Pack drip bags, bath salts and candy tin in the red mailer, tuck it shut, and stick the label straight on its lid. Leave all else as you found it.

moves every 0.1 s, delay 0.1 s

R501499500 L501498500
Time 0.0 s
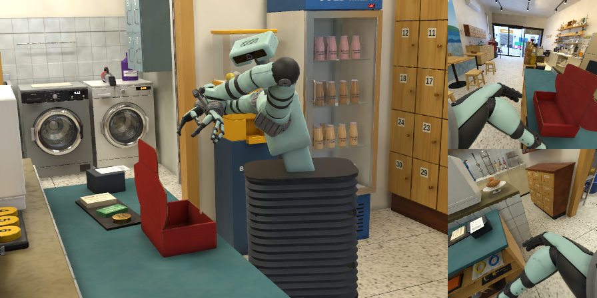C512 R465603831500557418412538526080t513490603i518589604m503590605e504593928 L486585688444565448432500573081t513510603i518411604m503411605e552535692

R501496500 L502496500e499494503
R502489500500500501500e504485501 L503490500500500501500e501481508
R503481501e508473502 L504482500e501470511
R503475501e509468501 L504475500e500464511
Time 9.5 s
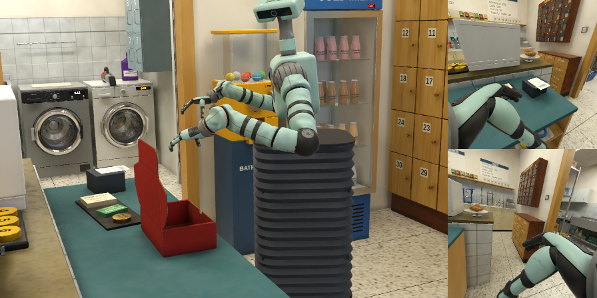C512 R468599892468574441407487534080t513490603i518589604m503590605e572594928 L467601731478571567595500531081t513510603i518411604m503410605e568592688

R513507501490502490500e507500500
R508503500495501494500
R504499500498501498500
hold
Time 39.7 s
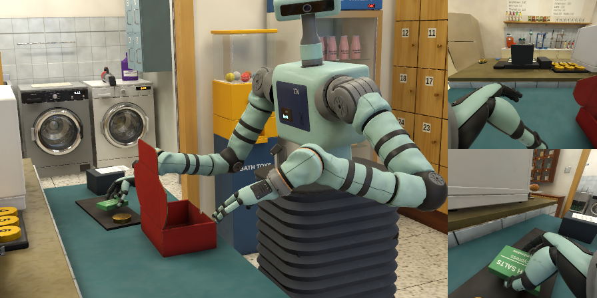C512 R412633678456576453427500568034t513507605i513570606m505537553e509614726 L506601549453571553575500566081t513510603i518411604m503410605e615592550

R524480497500485500500
R527483497500483500500
R528485496500482500500
R528486496500481500500
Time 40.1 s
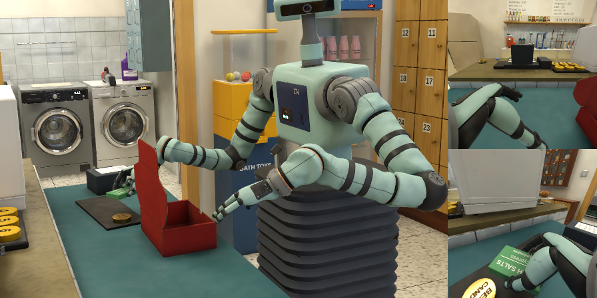C512 R422625676467576445414499551034t513507605i513570606m505537553e513613737 L506601549453571553575500566081t513510603i518411604m503410605e615592550

R528487496500481499500
R528487495500482499500e502488529
R528487495499482500500
R528487493499481500500
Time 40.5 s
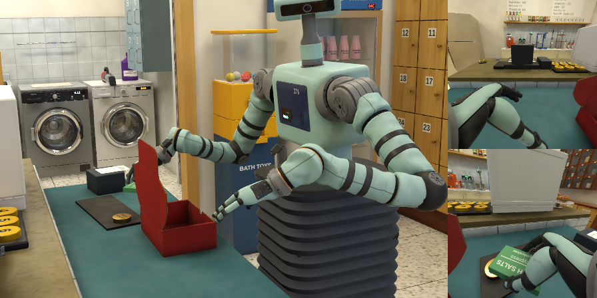C512 R435619674483577438403499525034t513507605i513570606m505537553e514609749 L506601549453571553575500566081t513510603i518411604m503410605e615592549

R529488489500481499500
R529489483500482499500
R528491476500482500500
R525495467499483500500
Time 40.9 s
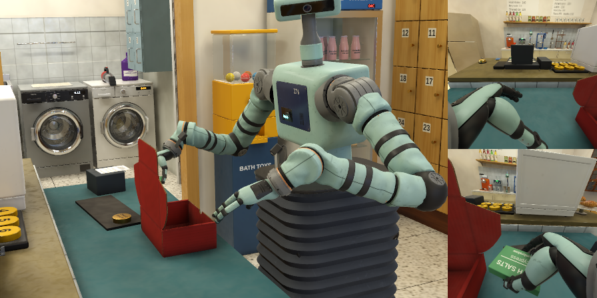C512 R448615668501577436400500498034t513507605i513570606m505537553e513604754 L506601549453571553575500566081t513510603i518411604m503410605e615592549

R523499460499485499500
R519502455500488499500
R516504453500491500500
R515504452499492500500
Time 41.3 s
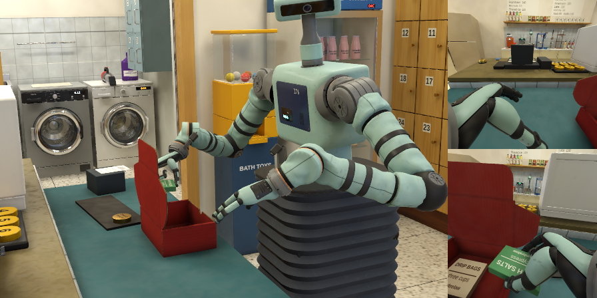C512 R458616650514577438402500478034t513507605i513570606m505537553e507608743 L506601549453571553575500566081t513510603i518411604m503410605e615592549

R515504452499492500500
R515504454500492500500
R513504458500493500500t500518498m500501499
R510503467500494500500
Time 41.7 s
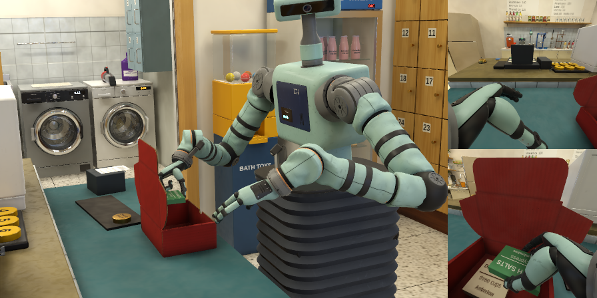C512 R465618629521577440406500467034t513507605i513570606m505537553e503611728 L506601549453571553575500566081t513510603i518411604m503410605e615592549

R507501478499496500500
R504500490
hold
R501498501500500500500
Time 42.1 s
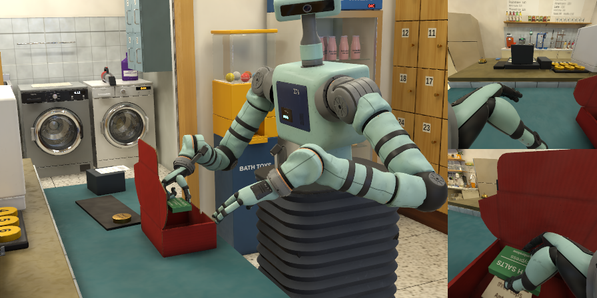C512 R468619621524577440407500462034t512507605i513570606m505538552e503611723 L506601549453571553575500566081t513510603i518411604m503410605e615592549

hold
hold
R500507500
R500515499
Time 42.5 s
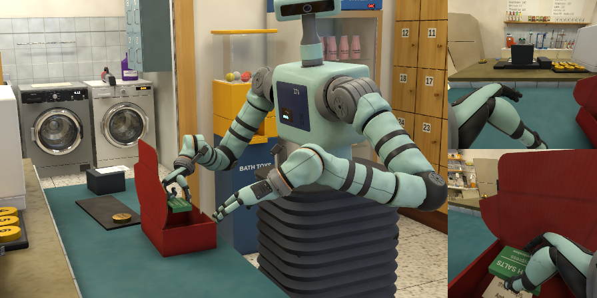C512 R468620621524577440407500462034t512507605i513570606m505538552e503611723 L506601549453571553575500566081t513510603i518411604m503410605e615592549

R500522497
R500525496
R501521497
R501517499
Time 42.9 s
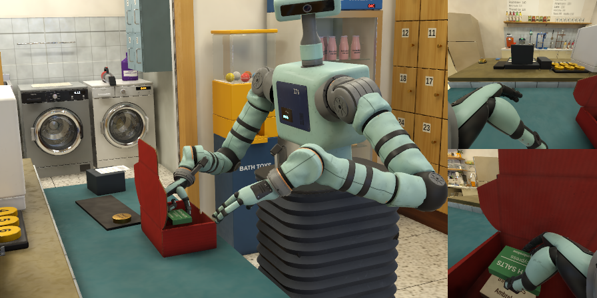C512 R468630619524577441407500462034t512507605i513570606m505538552e506613722 L506601549453571553575500566081t513510603i518411604m503410605e615592549

R501513500
R501510500
R500508500
R500507500t501514499i501487499
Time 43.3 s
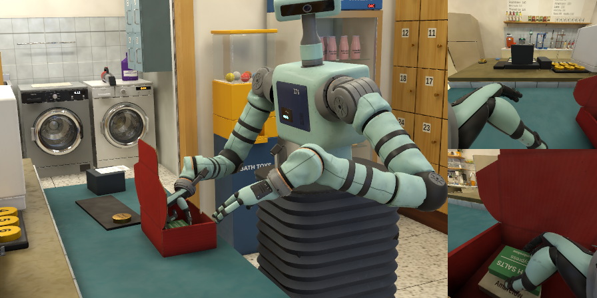C512 R468636618524577441407500462034t512507605i513570606m505538552e508614721 L506601549453571553575500566081t513510603i518411604m503410605e615592549

R501504501t500505500i500496500
Rt500499500i500501500
Ri500501500
Rt500498500i500501500
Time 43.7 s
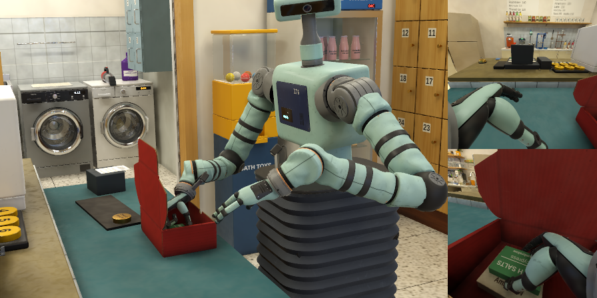C512 R468638618524577441407500462038t512505605i513572606m505538552e508614721 L506601549453571553575500566081t513510603i518411604m503410605e615592549

Rt500498500i500502500
Rt500495500i500505500m500500502
Rt500496500i500505500m500499505
Rt501498500
Rm500500505
Rm500500505
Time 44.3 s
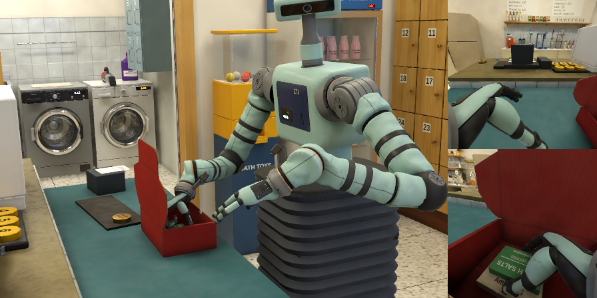C512 R468638618524577441407500462043t512501605i512577606m505537557e508614721 L506601549453571553575500566081t513510603i518411604m503410605e615592549

hold
Rm500500503
hold
hold
R501488502
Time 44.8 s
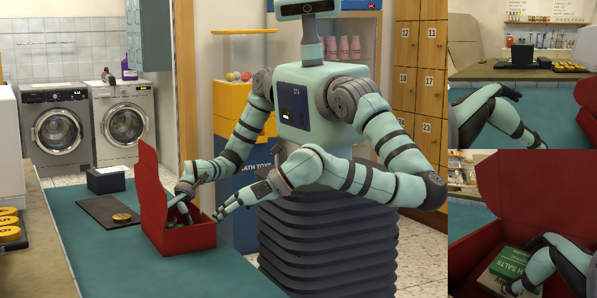C512 R468638618524577441407500462044t513501605i513577606m505537562e508614721 L506601549453571553575500566081t513510603i518411604m503410605e615592549

R500477504
R499467507
R498461513500501500500t500497500i500503500
R494467527500504500500e493492519
